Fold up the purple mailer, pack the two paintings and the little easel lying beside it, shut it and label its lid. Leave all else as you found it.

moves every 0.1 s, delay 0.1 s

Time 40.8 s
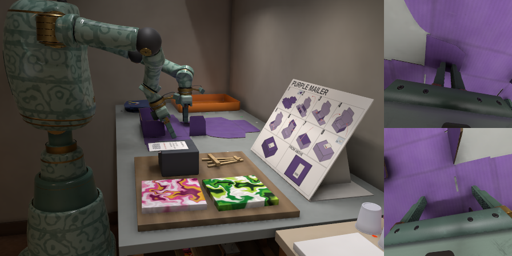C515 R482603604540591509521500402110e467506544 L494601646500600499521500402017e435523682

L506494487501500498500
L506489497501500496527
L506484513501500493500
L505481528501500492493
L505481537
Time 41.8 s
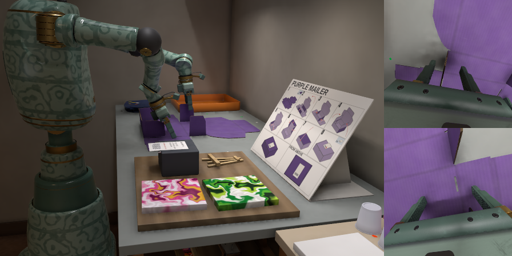C515 R482603604540591509521500402110e467506544 L499589662511599502520500402059e432516696

L500501500500500500493
hold
L500500500500500500493
L501500500
L501500500500500500493
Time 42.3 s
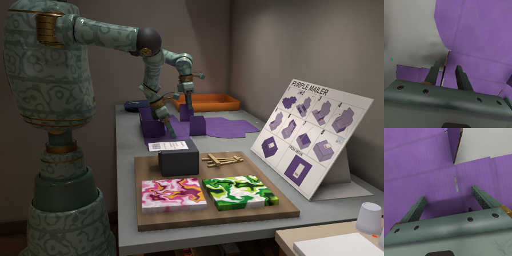C515 R482603604540591509521500402110e467506545 L499588663511599502521499402038e432516697

hold
L500501500500500500493
hold
L500500500500500501493
hold
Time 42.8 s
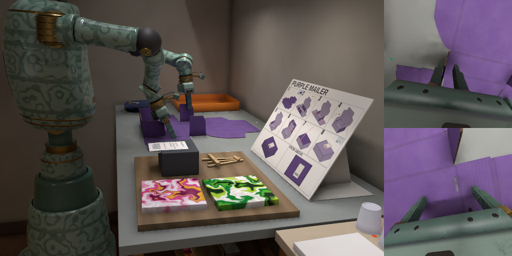C515 R482603604540591509521500402110e467506545 L499588663510599502520499402017e432516697

L501500500500500500493
hold
L501501501500500500497
hold
L500500500500500500497
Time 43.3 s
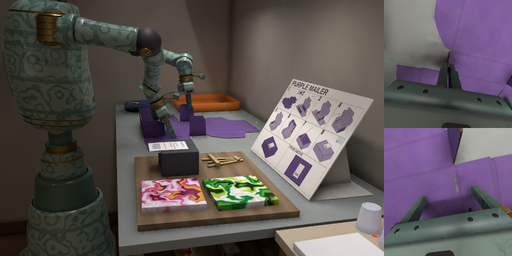C515 R482603604540591509521500402110e467506545 L499588663510599502520500402005e432516696

hold
hold
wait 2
L493497498501500498504
L486493497501500496500
L476491494500501496500
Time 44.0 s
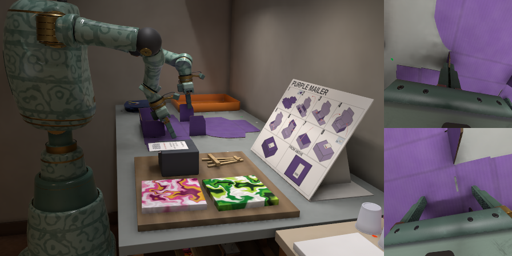C515 R482603604540591509521500402110e467506545 L498588663513599503521500402002e431516698

L469491492501501495504
L465495491501501493500
L464500490500501493500
L464507490500501494500
L466514490501502494500e486513512
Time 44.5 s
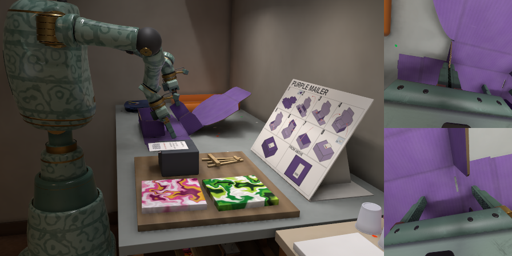C515 R482603604539591509523500403110e467506544 L483585660527596506522500402003e423514711

L469521490501502494500
L473525492500501494500e491513504
L480523494500501495500e500500500
L486520495500502497500e509487495
L495516497500502499500e512485493
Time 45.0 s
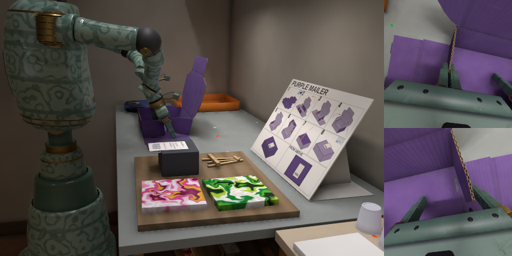C515 R482603604540591509523500403110e467506544 L469593657541591509522500402003e418518715

L502513499e509491493
L508513501500501500500e507496493
L510515501500501499500e507498492
L511517501500501498500e507500491
L511518502500501498500e507501491
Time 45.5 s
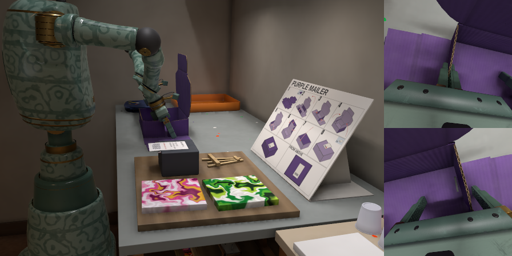C515 R482603604540591509522500402110e467507545 L468599657543590509521500402003e423513711

L511518502500501498500e507502490
L511519501e506503491
L509517501499501498500e504505493
Le501507497
hold
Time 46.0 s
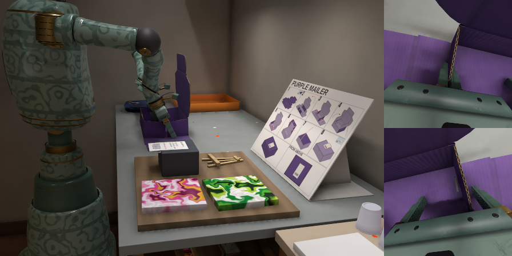C515 R482603604541591509521500402110e467507545 L471603657545589510521500402004e427511707

hold
R497497500500501502500 L502508500500501500490
R494482501500501503500 L500508499e502501496
R494461501499502506500 Le502501496
R494450497497502511500
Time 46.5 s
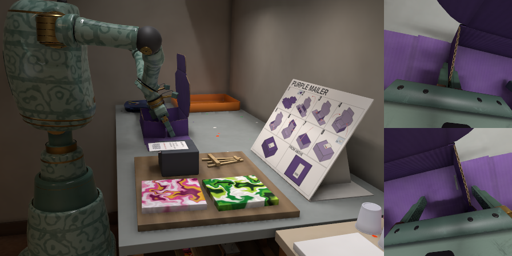C515 R481600604540591509521500402110e467504544 L472603657546588510521500402003e427510706

R497458485497501514500
R501471471497500516478
R504485456497500514500
R505495447498500512462
R506503443498500510500
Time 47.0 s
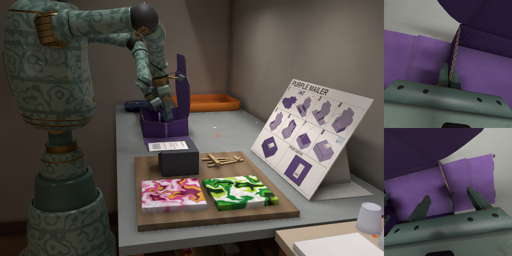C515 R479581592518598504519500402088e466488530 L472603657546588510522500402003e427510706

R508508443498500509465e484510452
R508514444498500508500e482519454
R508522445498500506484e482522462
R508531452499500504500
R506538461499501503493
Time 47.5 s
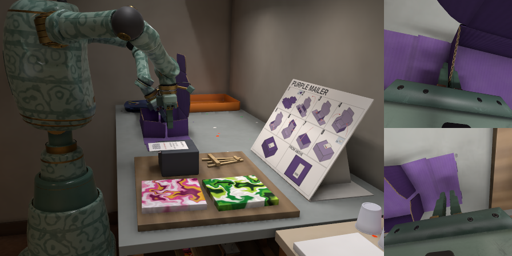C515 R483586565503600501520501402010e457494505 L472603657546588510522500402003e427510706

R504536476
R502530489
R501521497
R501514500
R501507500
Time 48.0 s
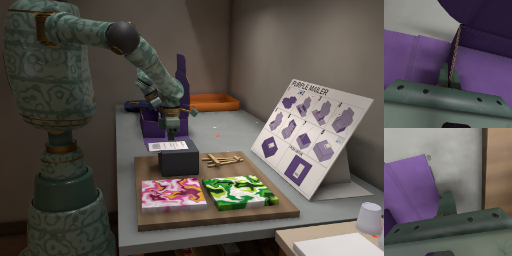C515 R485604550499600500519500402000e455504503 L472603657546588510522500402003e427510706

hold
hold
R501503502500495500500
R500502505500492500500
R500502509
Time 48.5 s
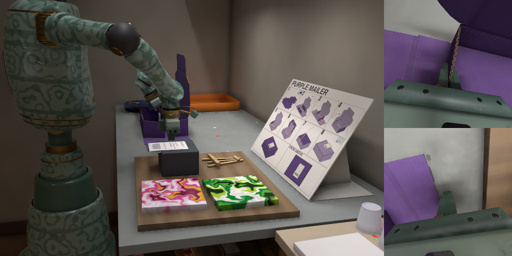C515 R485605550500600500521500402000e455504503 L472603657546588510522500402003e427510706

R499502512501498499500
R499502510503499493500
R499501506504499488500e490505485
R499501503505500485500e486510481
R499501503505501486500
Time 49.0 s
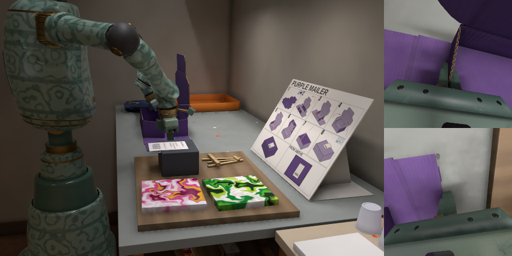C515 R485605553510600502526500404000e454505502 L472603657546588510521500402003e427510706

R500501503503508491500 L499508500
R500501503501513498500
R500498502500510502500
R500494503500504504500
R500488504500501507500
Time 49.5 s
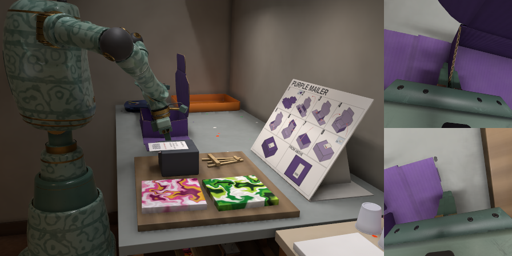C515 R484604553523597502513499401000e451507498 L472603657546588510521500402003e427510706

R500486506500500508500
R501486507500500508500
R500486509500499507500
R499484513500498508500
R498482519501497508500
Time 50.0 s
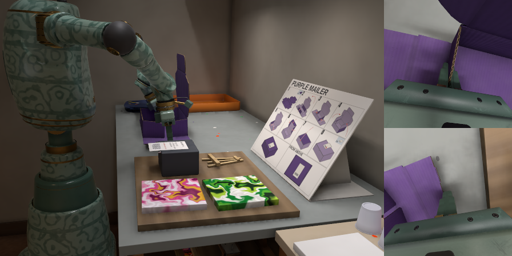C515 R484598554510600501513499401000e453503500 L472603657546588510521500402003e427510706

R496484529505496507500
R494490536509496506500
R493501539516497505500
R495512533520498504500
R497519517522499504500
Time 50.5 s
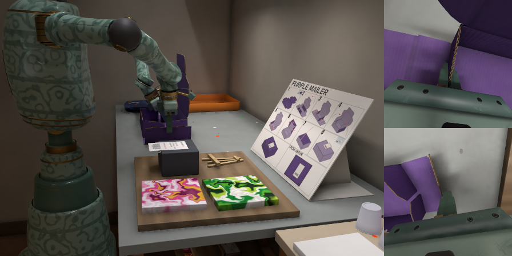C515 R481591568497599512519513403000e456502504 L471603658546588510522500402003e427510706

R499525505521500504500
R500523498514501503500
R501517496505500501500
R501512497491500498500
R500508497479500496500
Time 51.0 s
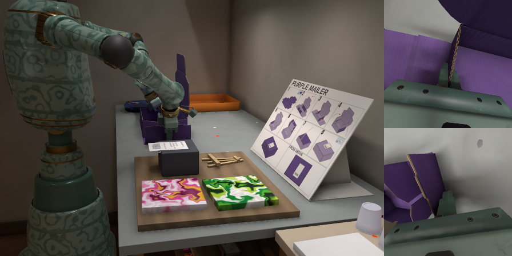C515 R481601571492592538518539410000e451513499 L471603658546588510521500402003e427510706

R501505497474500495500
R502503499475500495500
R502501503483500496500
R500500506
R499500504
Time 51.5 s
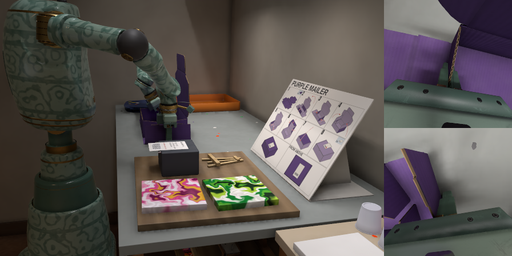C515 R481604570500600502519502402000e460508514 L471603658546588510521500402003e427510706

hold
hold
R500496503
R500493504
R500489504503500500500
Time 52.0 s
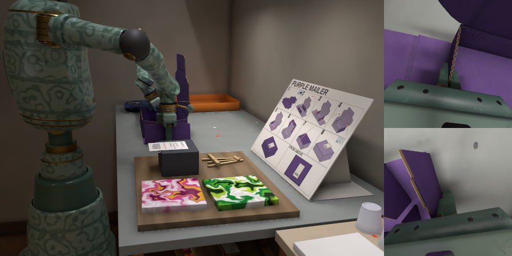C515 R481604571500600500519500402000e461508515 L471603658546588510521500402003e427510706

R500487504506500501500
R500486503511500500500
R501484504516501499510
R501480508524502497500
R501476516529503495526
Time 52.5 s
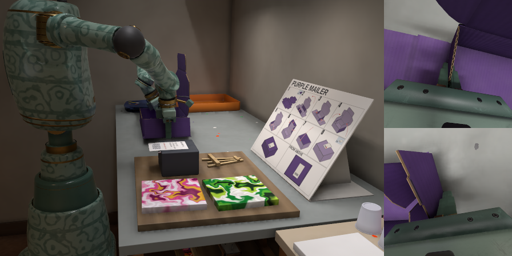C515 R481597572500599516518515403005e457506506 L472603657545589509522499402003e427510707

R503475524527504492500
R502479532521505491518
R502483536511505490500
R500488536500505490507
R499495533489504489500
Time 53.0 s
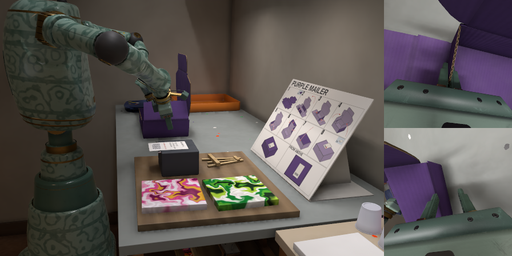C515 R481587583514585551517549415047e449510495 L471603658545589510522500402003e427509706

R501501529481504487500
R501508521477503486504
R502514510477502487495
R502516500481502488500e518491545
R501518495486501490479e516477546
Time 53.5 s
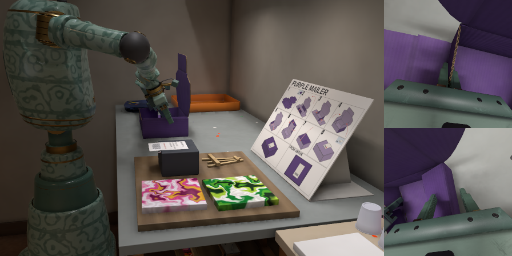C515 R481587598539589522520515403055e462510519 L471603658544589510521500402003e427509706

R501518494493500492500e513464549
R501499501501500500465e499502498 L502500500500500499500
R500489504502500504500 L502500500
hold
hold
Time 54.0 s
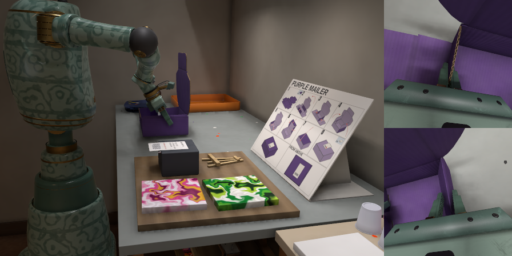C515 R481590598546588514520505402022e465506528 L472603657544590507521497402003e427509707

hold
hold
R500511498499500496500e507476529 L500505500505500499500
R501520495497501493500e509455564 L501508500506500498500
R503514495e504465552 L501508501504501497500
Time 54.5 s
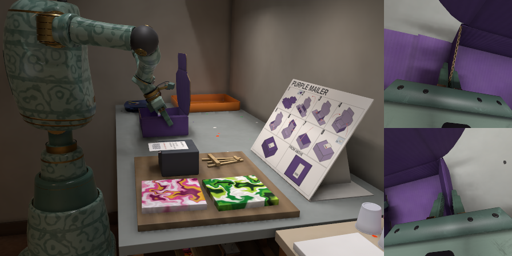C515 R481592597548587513520504402019e466502533 L471603657543590509521499402003e427509707

Re500490522
R502509498
hold
R502508499499500501500
hold
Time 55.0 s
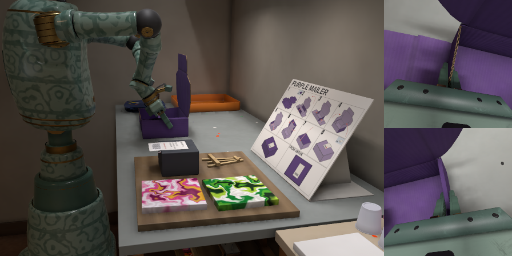C515 R481594596553584511519501402009e467492546 L471603657544589510521501402003e428509706

hold
hold
R502508500500500501511
hold
hold
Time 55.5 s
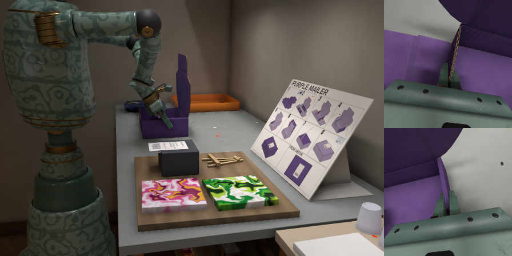C515 R481594596553584511520500402010e467492546 L471604657544589510521501402003e428509706

hold
R500501498499500500500
R501502495495500499500
R502503492491500498500
R502504492493501499500
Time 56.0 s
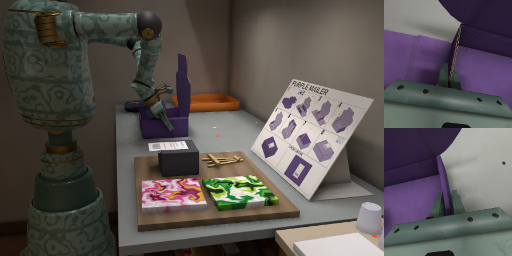C515 R482596596553584509520498402021e467493548 L471604657544589510521501402003e428509706

R501506494
R501510495
R501513496
R501512497
R501510497
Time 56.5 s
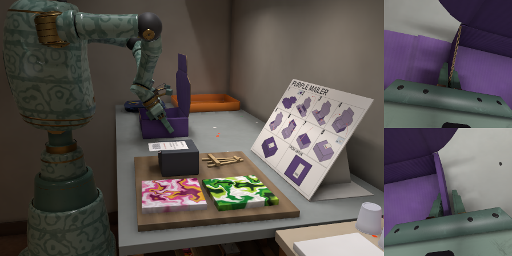C515 R482598595554584505519493402021e467495551 L471604657544589510521500402003e428509706

R501509497
R501508497
hold
hold
hold
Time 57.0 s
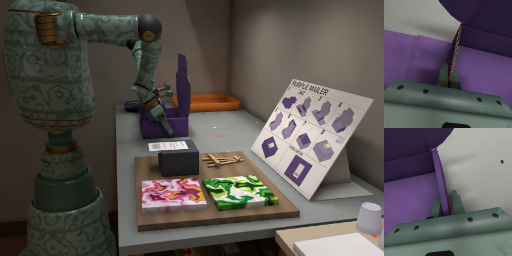C515 R482600595552585504519493402020e467495551 L471604657544589510521501402003e428509706

hold
hold
hold
R502508499
R501510500
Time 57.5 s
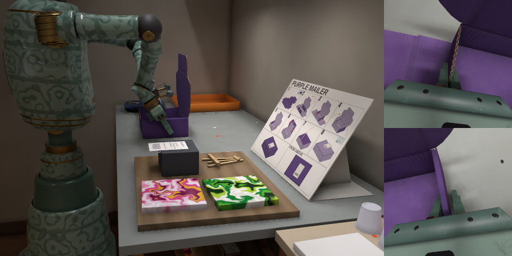C515 R482600595552585504519492402020e467495551 L471604657544589510521501402003e428509706

R501510500
hold
hold
R501507500 L501504502
R500505501 L501499503502500499510
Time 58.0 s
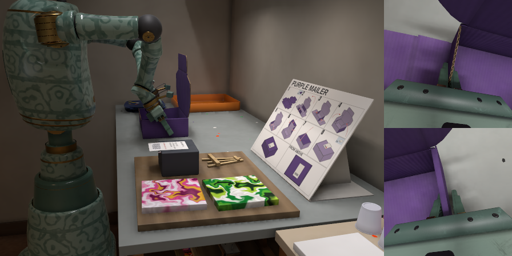C515 R482600595551586504519493402020e467496551 L471604657544589510520501402003e428509706

L501490504502500501506
L500478504501500504513
L495466504499500513500
L489458507497500521514
L482463517495500525500
